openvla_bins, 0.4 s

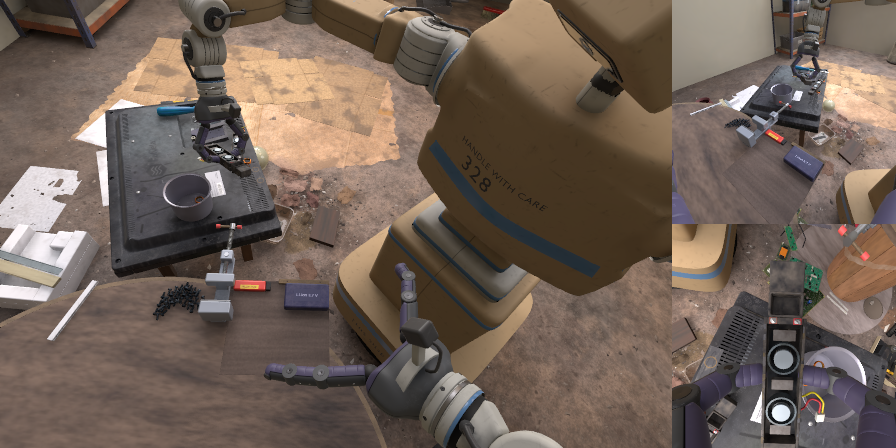R -262 -149 774, 1 87 49, -69 36 -63, 26, tips 0 -22 130, 0 20 131. L 2 105 406, -64 -39 67, 76 -48 44, 126, tips 0 102 126, 0 -102 129. Camera 1121, 13 -57 -82

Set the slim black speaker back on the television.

88 94 180 151 182 182 23 128 128 128 128 128 128 128 128 128 128 128 128 255 128 128 128 128 128 128
